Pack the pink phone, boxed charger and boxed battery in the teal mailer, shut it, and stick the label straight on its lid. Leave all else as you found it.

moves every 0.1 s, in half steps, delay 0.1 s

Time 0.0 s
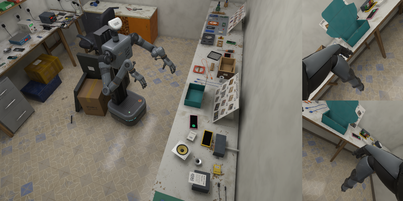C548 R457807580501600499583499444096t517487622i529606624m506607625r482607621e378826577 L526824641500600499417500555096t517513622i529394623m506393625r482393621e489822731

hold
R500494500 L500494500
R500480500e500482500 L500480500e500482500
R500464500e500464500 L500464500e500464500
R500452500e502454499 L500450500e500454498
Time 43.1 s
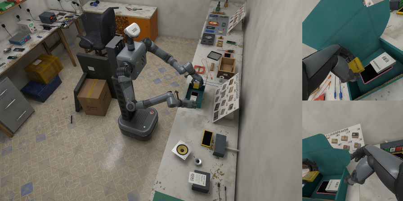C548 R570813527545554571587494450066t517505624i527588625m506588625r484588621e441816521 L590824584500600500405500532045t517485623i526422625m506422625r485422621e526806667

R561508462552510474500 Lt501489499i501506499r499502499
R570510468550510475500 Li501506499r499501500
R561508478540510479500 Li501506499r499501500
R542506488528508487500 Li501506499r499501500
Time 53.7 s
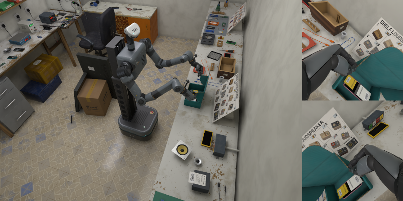C548 R579808545558554561541546421000t516541623i524550625m506549625r487548621e462819539 L600810605513554417422453458000t516458623i524449625m506449624r487453621e506823668

R503500521512524518500e526482496 L491500479501476521500e523486489
R503500519511520515500t501503499i500497499m500498499e523484500 L494500484499480518500e519488490
R503500513506512510500 L496500491501488511500
R501500504503504505500t501503499m500499499 L497500495501496504500
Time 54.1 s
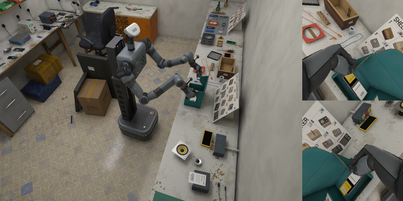C548 R580808549561557555519557420000t516541623i524550625m506549625r487548621e467815539 L599810602518557420439443445000t515459623i524449625m506449624r487453621e511820665

R490498489 L499500506
R478494474t501503499i500498499 L498498516
R467488469494494499500 L497496522
R464482472486486498500 L498494524500500500500
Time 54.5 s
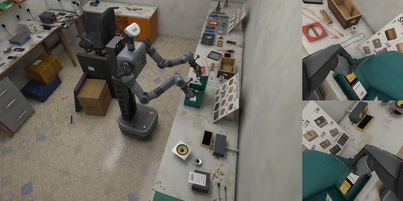C548 R578808547561558555516558420000t516540623i524550625m506549625r487548621e467815539 L598810603519558421441442444000t516458623i524449625m506449624r487453621e511820664

R470474486474476496500t501502499i500501500m500501500r500502500 L499494527498502501500
R480470505467468494500i500503500m500502500r500504500 L501494527496504501500
R487468519462462495500 L505492528493506502500t502495499i500504498r500497500
R488468524460460494500t501504499i500502500m500500499r500502500 L507490529491506502500t502496499i500505498r500501500
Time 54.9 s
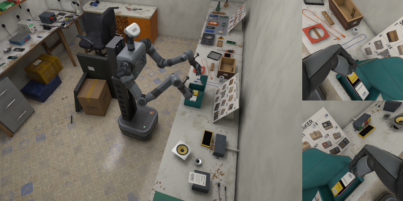C548 R571803544554565553531544416000t516539623i524549624m506550624r487550621e463815533 L598808608518557419441441446000t516458623i524449625m506449624r487453621e510820667

R488468524460462494500i500502500e495478462 L508490527491506504500t502495498i500504498r500497500
R488468524460462494500t501503499i500502500 L509490523491508504500t502496499i500503499
R494472525462462495500i500502500 L512490519489510503500t502498500i500502499
R496476530462460495500i500502500e507484487 L514490518486510505500t501499500i500501499
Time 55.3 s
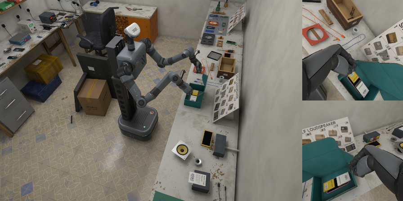C548 R568797549542578545556516419000t515539623i524549624m506550624r487551621e462810525 L599806613512551415439436453000t516458623i524449625m506449624r487451621e510820669

R502476533460460494500i500502500 L514490518486510505500
R507478537461462492500 L512488518487510503500t501499499
R511482540463462493500 L513488516487510503500
R514486543462462495500i500503500 L513488514486510505500
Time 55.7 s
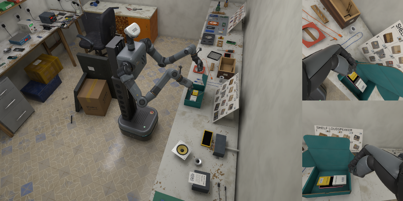C548 R568792555535588531578492437000t515539623i524549624m506550624r487551621e464806522 L602804617504543410438430464000t516459623i524448624m506449624r487449621e512819669

R518488544460462494500i500503500 L513490516486510505500
R520488544462462495500i500503500 L513490516486510505500
R519488546464462495500i500503500 L511492513489510503500
R518488544465464493500t500502499i500503500 L510492511489508501500
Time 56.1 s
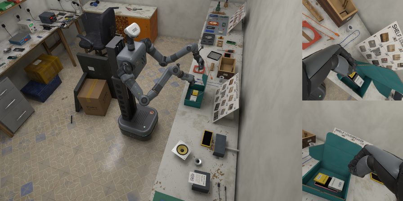C548 R572790564532594514591474467000t515539623i524549624m506550624r487551621e469799520 L604801620495533406438425476000t516459622i524448624m506449624r487449621e515817669

R514492534470470495500i500503500 L508492510491506502500
R508494525478478497500i500503500 L508492510491506504500
R505496514488488497500i500503500 L506494508
Ri500503500 L501498502498502500500
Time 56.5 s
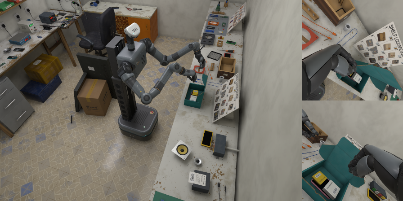C548 R575788571534594500594466494000t515539623i524549624m506550624r487551621e474794519 L606799622490526404439422485000t516459622i524448624m506449624r487449621e517815670

Ri500503500
Ri500503500
Ri500502500 L500500500
hold
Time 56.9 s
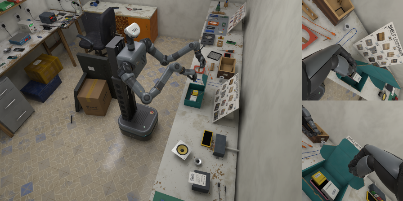C548 R575788571534594499594466496000t515539623i524549624m506550624r487551621e474794519 L606799623489525404438422487000t516459622i524448624m506449624r487449621e518815670

Lt501499500i500501500
Rt501503499i500503500 Lt509500501i501492502m500497501r500499500
Ri500503500 Lt532484493i503463503m500479507r499490503
Ri500503500 Lt545469480i507431490m500440504r497462505
Ri500503500 Lt539456466i508425474m500413484r493427492
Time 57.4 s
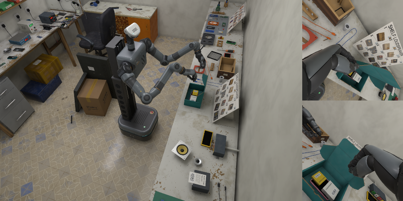C548 R575788571534594499594466496000t515539622i524549624m506550624r487551621e474794519 L607799623489525404438422487005t538452621i526426628m506436629r487443623e518814670

Ri500503500 Lt515454460m500425472r493424477
Ri500503500 Lt497466470r495447472
Ri500503500 Lt489481484m500485487r498477482
Ri500503500 Lt493493494i501494494m500494494r499491491
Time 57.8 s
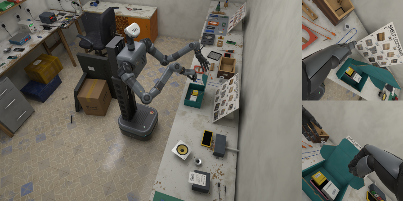C548 R575788571534594499594466496000t515539622i524549624m506550624r487551621e474794519 L607799623489525404438422487028t564402578i533362602m506351606r479361603e518814670

Rt501500500i500502500 Lt496497498
Rt508505499i501512503m500503502
Rt531518492i504541503m500521507r499510503 Li500498498
Rt545531480i507573490m500560505r497538504 Li500499498
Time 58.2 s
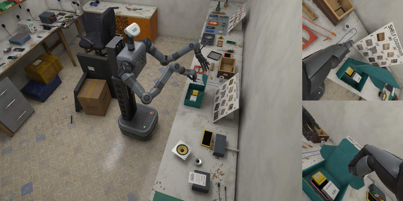C548 R575788571534594499594466496000t519540622i524554626m506552625r487552621e474794519 L607799623489525404438422487028t559397574i533357597m506347602r478356597e518814670

Rt540542467i508578474m500587485r493573491
Rt516545461i506557470m500571477r493576477
Rt496535469r495553473 Li500499498
Rt491519484i501510491m500514489r498522483
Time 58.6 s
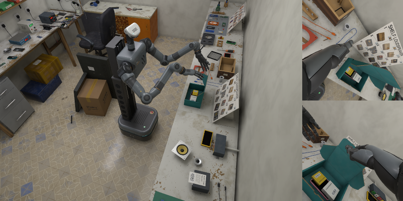C548 R575788571534594499594466496032t567589585i532635605m506640614r480630611e474794519 L607799623489525404438422487027t559397574i533359598m506347602r478356597e518814670

Rt495507495i500504496m500510490r499508491
R500500500t498503498
R516504496i500502497
R537508491500502500500t499502499i500500499m500502498
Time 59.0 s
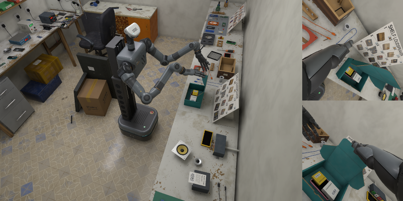C548 R575788571534594499594466496029t560601575i533641599m506651603r478643598e474794519 L607799623489525404438422487027t559397574i533359599m506347602r478356597e518814670

R555512487t499502500
R562514485500502500500t498502500i500499500
R544520489500502500500t499501500i500503496
R520524495e501500502
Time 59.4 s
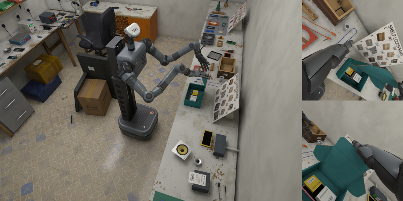C548 R587791569534594498594466495026t559603574i533638602m506653601r478644597e478792522 L607799623489525404439422487027t559397574i533359599m506347602r478356597e518814670

R500524500t501499500
R491522502500500498500t501499500i500504495
R488522505500500498500t499500500
R488524505500500498500i500501498
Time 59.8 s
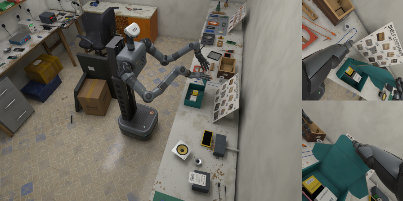C548 R587795569536593498593464495029t559603574i533643596m506653601r478644597e477793522 L606799623489525404438422487027t559397574i533359599m506347602r478356597e518814670

R489526503499500498500i500497502
R489528503498500500500i500497503
R489532503500500500500i500496503
R491538504500500502500i499496503
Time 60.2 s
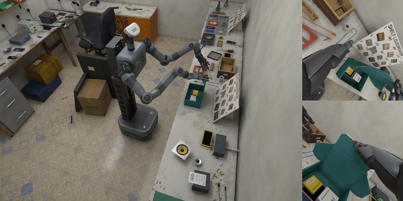C548 R585797570541591499591459494030t558603574i534646593m506653601r478644597e474796522 L606799623489525404438422487027t559397574i533359599m506347602r478356597e518814670

R494544500498500501500m500499501r500499501
R498548500498502501500i499495504r500499502
R496552501500502502500i499496504m500496505r500499502
R491560502500500502500i499494506m500496505r500496505
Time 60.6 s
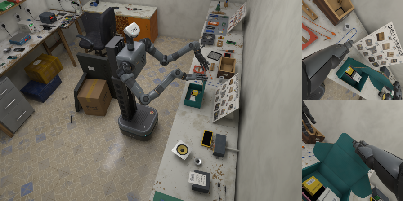C548 R583800571548588497588452495032t558603574i534648588m506657597r478648591e470801522 L606798623489525404438422487027t559397574i533359599m506347602r478356597e518814670

R487568503501500502500i499492509r501495507
R484576504501500504500r501492510e471526501
R486580505500500506500i499492511m500494508r501492511e471524501
R489564503501500502500i499492510m500494508e472522503
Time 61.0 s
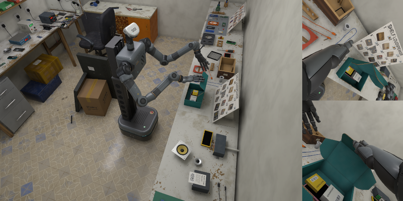C548 R579809572554584496584446496029t558603574i534644593m506654599r478646595e463807522 L606798623489525404438422487027t559397574i533359599m506347602r478356597e518815670

R482546508502500500500i499494507m500496505r501495506e474520504
R475542508i499495506m500499500r501495505e476516504
R483544504m500503497r501494505e480514505
R496550501501500504500i500497504m500501499r501496504e486512507
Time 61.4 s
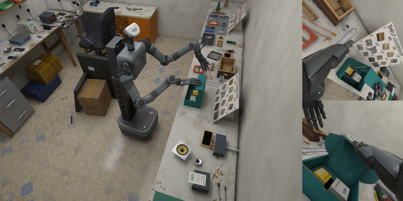C548 R576816574556583497583444495026t558603574i533640598m506651604r478643599e457812523 L606799623489525404438422487027t559397574i533359599m506347602r478356597e518815670

R507554498i500497504m500500499r500498502e492510508
R512552495i500500501e498508510
R515550491i501504496m500497503e502506509
R517540492i501506494m500498502r501495505e506502508
